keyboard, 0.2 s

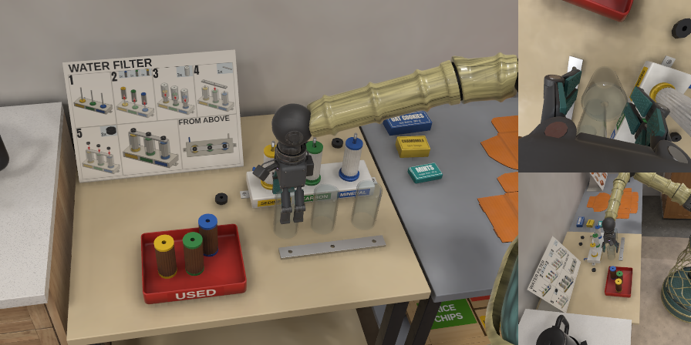R 88 1040 975, 1 100 0, -17 0 99, 83. Camera 1132, 2 70 72, 100 -2 0

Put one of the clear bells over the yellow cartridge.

> a1 f2
